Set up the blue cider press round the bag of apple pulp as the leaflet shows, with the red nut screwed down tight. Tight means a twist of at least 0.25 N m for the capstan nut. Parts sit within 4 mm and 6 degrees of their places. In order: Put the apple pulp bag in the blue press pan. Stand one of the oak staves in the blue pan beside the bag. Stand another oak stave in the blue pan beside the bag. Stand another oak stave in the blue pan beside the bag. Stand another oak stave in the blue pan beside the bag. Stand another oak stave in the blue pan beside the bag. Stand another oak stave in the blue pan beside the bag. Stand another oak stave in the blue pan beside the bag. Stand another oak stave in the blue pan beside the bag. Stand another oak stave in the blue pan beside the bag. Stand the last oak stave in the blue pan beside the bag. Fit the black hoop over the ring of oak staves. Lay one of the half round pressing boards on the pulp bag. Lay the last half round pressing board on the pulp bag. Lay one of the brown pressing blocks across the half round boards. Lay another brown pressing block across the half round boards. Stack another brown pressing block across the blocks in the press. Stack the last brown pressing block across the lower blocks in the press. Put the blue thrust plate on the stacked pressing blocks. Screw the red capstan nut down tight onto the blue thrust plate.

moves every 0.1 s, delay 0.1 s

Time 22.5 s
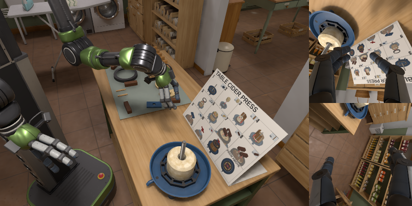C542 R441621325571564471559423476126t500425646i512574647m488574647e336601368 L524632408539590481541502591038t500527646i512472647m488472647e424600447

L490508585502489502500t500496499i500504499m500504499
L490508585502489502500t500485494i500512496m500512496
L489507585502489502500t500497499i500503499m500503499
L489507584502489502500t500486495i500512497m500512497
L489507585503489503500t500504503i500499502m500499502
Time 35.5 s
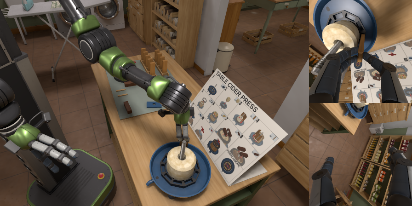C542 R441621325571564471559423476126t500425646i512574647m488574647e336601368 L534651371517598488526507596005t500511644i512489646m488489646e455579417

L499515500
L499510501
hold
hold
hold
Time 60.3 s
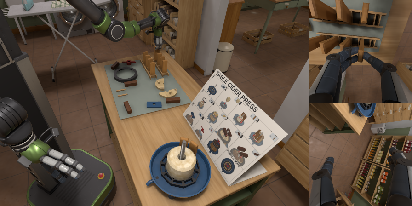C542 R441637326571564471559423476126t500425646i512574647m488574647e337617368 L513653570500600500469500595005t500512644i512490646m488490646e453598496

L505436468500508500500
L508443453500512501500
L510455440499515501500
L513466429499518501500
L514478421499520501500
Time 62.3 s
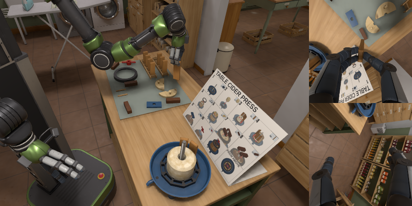C542 R441638325571564471559423476126t500425646i512574647m488574647e336617368 L534621453501600499555501583005t500512644i512489646m488490647e451608449

L515493417498516499500
L515493417498517499500
L515493416498518500500
L515493417498519500500
L514492417498519500500
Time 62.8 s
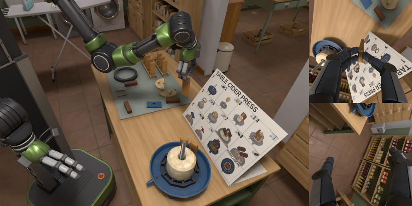C542 R441638325571564471559423476126t500425646i512574647m488574647e336617368 L541619419500600497573502568005t500512644i512489646m488490647e457602436

L513492417499520500500
L513491417499522501500
L512491417499525502500t500471483i500526486m500526485
L511493419499526503500
L510498423499526503500
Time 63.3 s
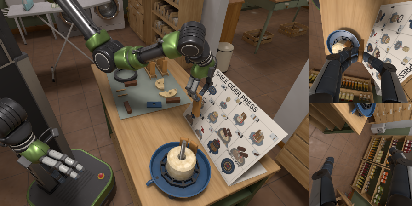C542 R441638325571564471559423476126t500425646i512574647m488574647e336617368 L546616385497600497590504542005t500512644i512490646m488490646e464591420

L508508433500524502500
L506520445500521502500
L504537458500517501500
L503553470500512501500
L502562482500508500500
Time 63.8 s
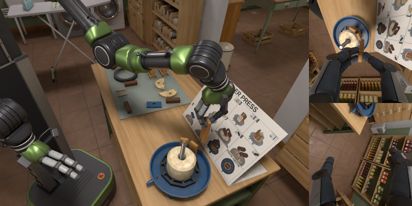C542 R441638325571564471559423476126t500425646i512574647m488574647e336617368 L548623359492600499599508513005t500512644i512490646m488490646e468580410

L501560491
L500552497
L500541501
L499529502
L499516502499500500500
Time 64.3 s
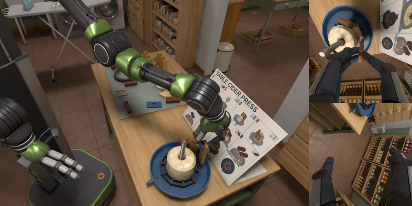C542 R441638325571564471559423476126t500425646i512574647m488574647e336617368 L549645356492600500599508508005t500512644i512490646m488490646e469578408

hold
hold
hold
hold
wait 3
L499499502
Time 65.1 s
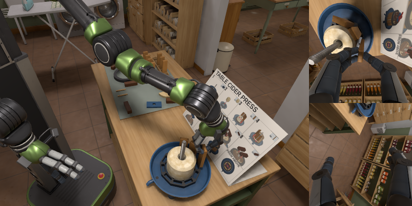C542 R441638325571564471559423476126t500425646i512574647m488574647e336617368 L549648356492600499599508508005t500512644i512490646m488490646e469577408

L499499503
hold
hold
Lt500472484m500527484
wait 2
L494501501
L490503501500501500500
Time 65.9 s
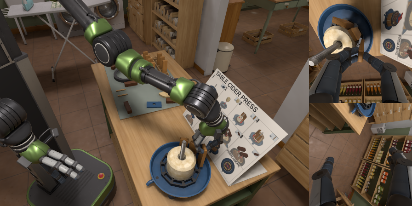C542 R441638325571564471559423476126t500425646i512574647m488574647e336617368 L549648356492600499599508508005t500512644i512490646m488490646e469578409

L489510501
L492515501501501500500
L496517501
L498516501
L499511501
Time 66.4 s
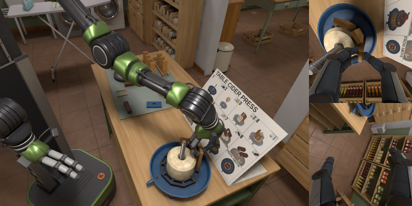C542 R441637325571564471559423476126t500425646i512574647m488574647e336617368 L546653356492600500599508507005t500512644i512490646m488490646e468579409

hold
hold
L498500502
hold
hold
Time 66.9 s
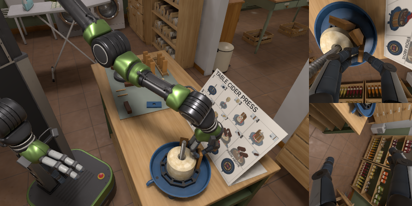C542 R441637325571564471559423476126t500425646i512574647m488574647e336617368 L546655356492600500599508507005t500512644i512490646m488490646e468579408

hold
Lt500478490i500520490m500521489
L499499501500500501500t500492497i500507497m500507497
L500499501499500502500t500501500i500499500m500499500
Lt500502500i500498500m500498500
L502499502499500503500t500503500i500497500m500497500
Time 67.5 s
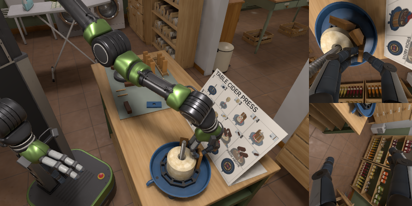C542 R441638325571564471559423476126t500425646i512574647m488574647e336617368 L547655356490600500599510507009t500514644i512487647m488488647e469578408

L502498501t500503500i500497500m500497500
L502493501500500502500t500503500
L500487501t500502500i500497500m500496500
L498482502i500497500
L498480502t500501501
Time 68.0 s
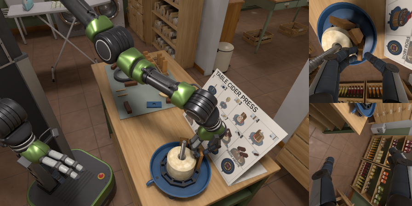C542 R441638325571564471559423476126t500425646i512574647m488574647e336617368 L548652356488599500599512507017t500518644i512484647m488483647e470575408

L498484502t500501501
Lt500501501
hold
hold
hold
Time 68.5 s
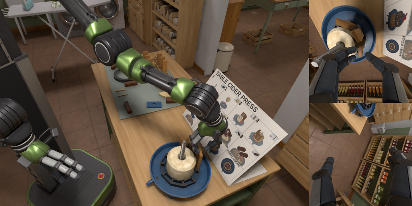C542 R441638325571564471559423476126t500425646i512574647m488574647e336617368 L547648356488599500599512507019t500519646i512482647m488482647e469577409

hold
hold
hold
hold
hold
L497492508500498500500
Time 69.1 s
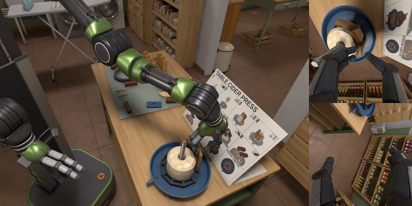C542 R441638325571564471559423476126t500425646i512574647m488574647e336617368 L547648357488599500599512507019t500519646i512482647m488482647e469577409

L494486517500496500500
L489484536501491499500
L484486553502487499500
L480491569502483499500
L477495577503481499500
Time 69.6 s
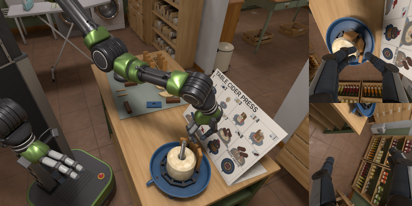C542 R441638325571564471559423476126t500425646i512574647m488574647e336617368 L544643371489599499597511520019t500519646i512482647m488482647e462591418

L476498581503480500500
L476501582503479500500
L476502582503479500500
L476503583504479500500
L476502583504479501500
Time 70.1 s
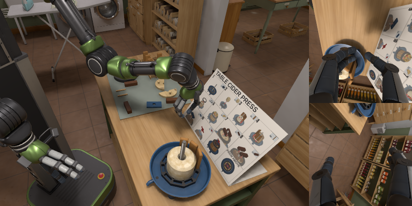C542 R441638325571564471559423476126t500425646i512574647m488574647e336617368 L535644404490600500588509547019t500519646i512482647m488482647e450606435

L476502583504479501500
L476502582503479501500
L476503582503479501500
L476503582503480501500
L476502582504480502500
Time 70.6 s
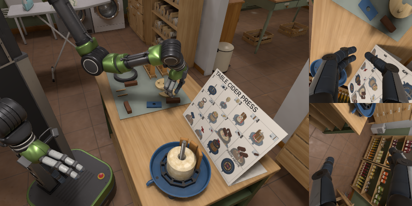C542 R441637325571564471559423476126t500425646i512574647m488574647e336617368 L526645437490599500571507570019t500519646i512482647m488482647e440613448

L476502582504480502500
L476502582504479502500
L476503581503479502500
L476502581503479502500
L476502581503480502500
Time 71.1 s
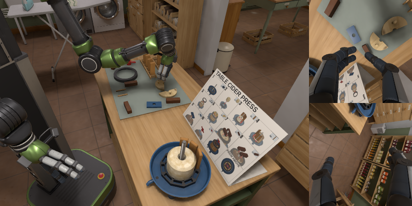C542 R441637325571564471559423476126t500425646i512574647m488574647e336617368 L517646470487599501547506588019t500519646i512482647m488482647e434615457

L476502582503480502500
L477502582503480502500
L477502582503480502500
L477502581502480502500
L476502581502480502500
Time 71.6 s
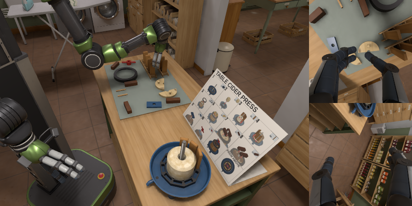C542 R441637325571564471559423476126t500425646i512574647m488574647e336617368 L509647504484599499520504598019t500519646i512482647m488482647e434615465

L476502581502480502500
L476502582503480502500
L476502582503480502500
L476503582502480502500
L477505580502480502500
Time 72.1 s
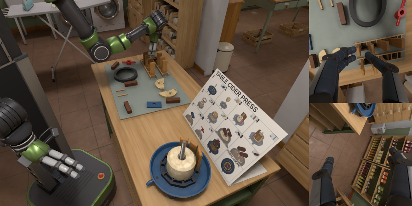C542 R441637326571564471559423476126t500425646i512574647m488574647e336617368 L501648534482598496495503600019t500519646i512482647m488482647e438612474

L478507576502481502500
L481511565502484502500
L485514551502487501500
L490517532501492501500
L494518517
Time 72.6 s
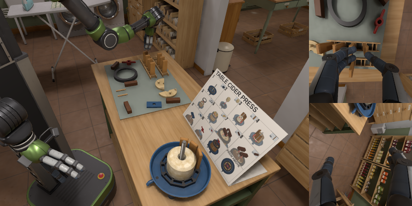C542 R441637326571564471559423476126t500425646i512574647m488574647e337617368 L493654562480598493470501595019t500519646i512482647m488482647e446604491

L497514507501498500500
hold
hold
hold
hold
hold
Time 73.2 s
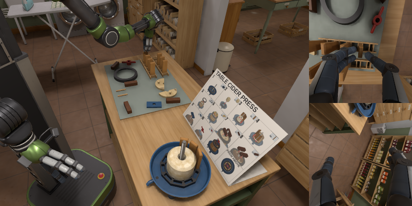C542 R441637326571564471559423476126t500425646i512574647m488574647e337617368 L493657564480598493468500595019t500519646i512482647m488482647e446603493

hold
hold
hold
L499499498
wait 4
L498505500
L498511500500501500500
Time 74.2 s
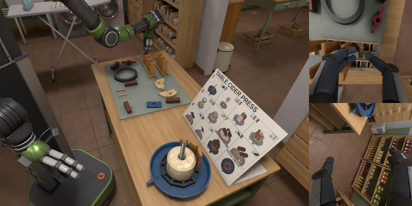C542 R441637326571564471559423476126t500425646i512574647m488574647e337617368 L493657564480598493468500595019t500519646i512482647m488482647e446604492

L498515500
L498515500
L498512500
L499508500
hold
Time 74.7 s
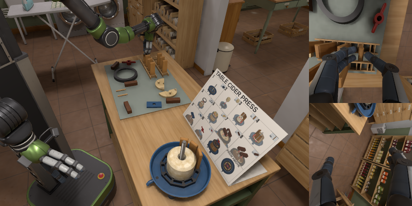C542 R441637326571564471559423476126t500425646i512574647m488574647e337617368 L493663564480598494469500595019t500519646i512482647m488482647e446604492

hold
hold
Lt500496500i500504500m500505500
Lt500495500i500505500
Lt500495500i500505500m500506500
Lt500495500i500505500m500506500
